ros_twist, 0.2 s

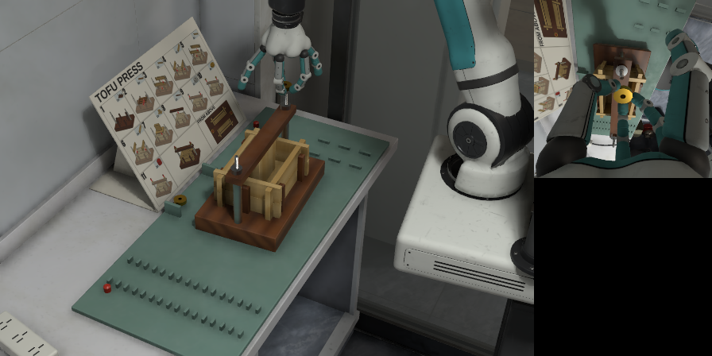R 518 -236 1020, 0 0 -100, -64 77 0, 24, tips 0 -20 146, 89 -29 145, 12 16 146, -12 16 146, -90 -29 145. Base. Camera 10 1234 1960, 28 -74 -61, -94 -35 0

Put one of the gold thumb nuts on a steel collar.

twist: {linear: {x: 0.014, y: -0.062, z: -0.036}, angular: {x: -0.01, y: 0.00, z: 0.40}}
gripper: {position: 0.010}
thumb: {thumb_x: 0.000, thumb_y: 0.000, thumb_z: 0.000}
index: {index_x: 0.000, index_y: 0.000, index_z: 0.000}
middle: {middle_x: 0.000, middle_y: 0.000, middle_z: 0.000}
ring: {ring_x: 0.000, ring_y: 0.000, ring_z: 0.000}
little: {little_x: 0.000, little_y: 0.000, little_z: 0.000}
cmd_vel: {linear: {x: 0.000, y: 0.000}, angular: {z: 0.00}}
